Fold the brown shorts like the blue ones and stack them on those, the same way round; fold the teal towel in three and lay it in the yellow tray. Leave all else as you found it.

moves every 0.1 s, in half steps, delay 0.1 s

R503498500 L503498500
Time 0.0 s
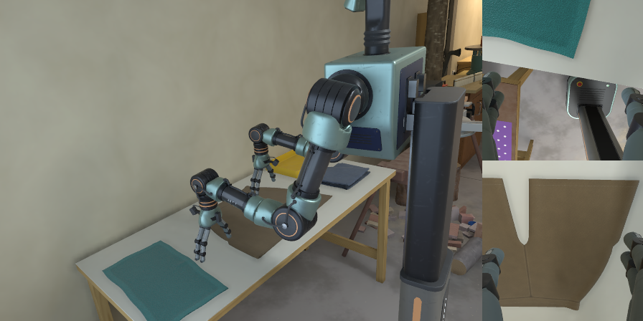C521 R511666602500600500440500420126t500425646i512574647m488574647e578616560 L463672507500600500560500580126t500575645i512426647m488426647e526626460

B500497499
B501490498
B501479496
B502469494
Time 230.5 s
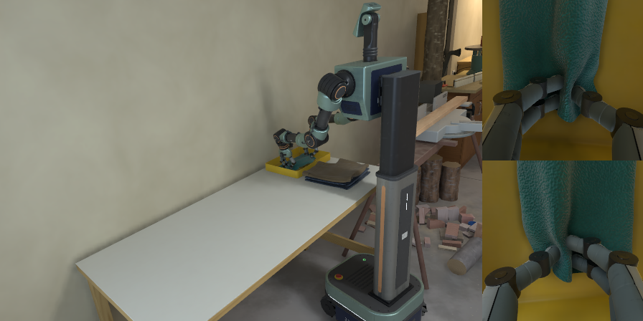C521 R596715808481598489430494571007t500489644i512511646m488515645e656635756 L556715770518595526572505431006t500516644i512493646m488492645e585645687

Rt500474501i500524500m500520501 Lt500521502i500471501m500472502
Rt500476501i500522500m500519501 Lt500520501i500476500m500474501
Rt500484500i500509500m500514501 Lt500508500i500489499m500481500
Rt500490500i500502501 Lt500501500i500498500m500486500
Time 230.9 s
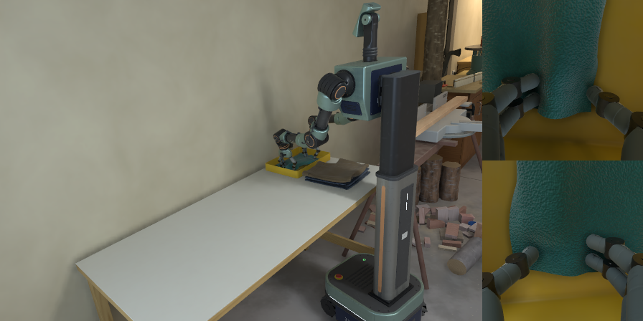C521 R597715808481598489430494571056t500462645i512536646m488535646e656635756 L556715770518595526572505431055t500537645i512465647m488465646e585645687

Rt500499500i500498500m500502500 L502498499m500492500
Rt500517498i500489498m500487498 Lm500497500
Rt500531494i500480496m500476496 Li500501500m500501500
R502498499t500537488i500475493m500471493 Lm500503500
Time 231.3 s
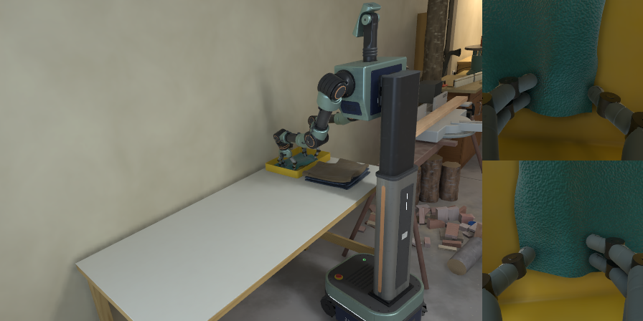C521 R597715808481598489430494571049t500466644i512530645m488534646e657635756 L556715770518595526572505431059t500537645i512464647m488456646e585645687

Rt500524492i500481495m500478495 Lm500504500
Rt500510498i500489498m500488498 Lm500506501
Rt500501502i500496501m500494501 Lm500506501
Rt500498503i500499502m500498501 Lm500506501
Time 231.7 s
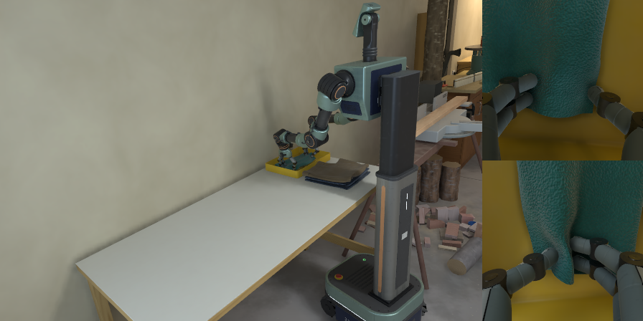C521 R596715809481598489430494571012t500487640i512515643m488516644e656635756 L556715770518595526572505431057t500537645i512465647m488460646e585645687

Rt500497503i500500502m500499501 Lm500506500
Rt500498502i500500501 Lm500505500
Rt500498502i500500501m500499501 Lm500504500
hold
Rm500500501
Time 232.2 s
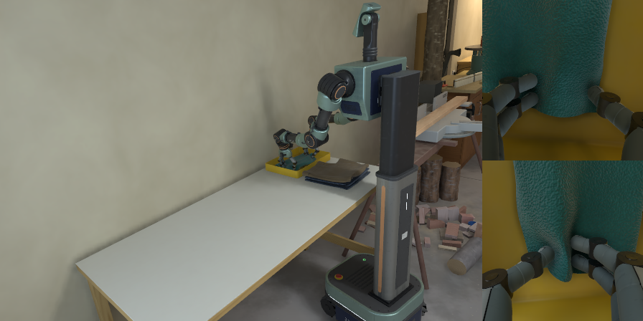C521 R597715809481598489430494571018t500481645i512516646m488516646e656635756 L556715770518595526572505431054t500537645i512465647m488466647e585645687

hold
Lm500502499
R500496497t500496501i500505501m500504501
Rt500488501i500513501m500513501 Lm500501499
Rt500483500i500518500m500518500
Rt500485500i500515500m500517500
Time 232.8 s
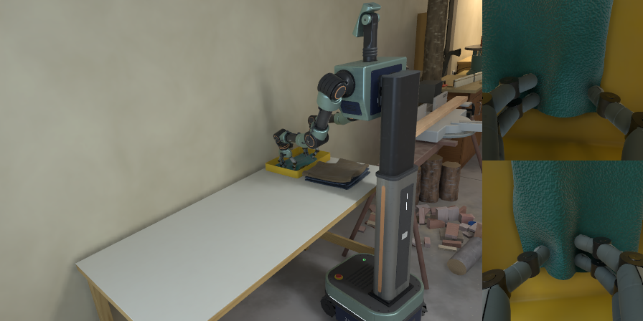C521 R596715809481598489430494571032t500474646i512524647m488523647e656635756 L556715770518595526572505431053t500537645i512465647m488467646e585645687

Rt500488500m500514500 Lm500499501
Rt500492500m500510500
hold
Rt500500499m500504499 Lm500499500
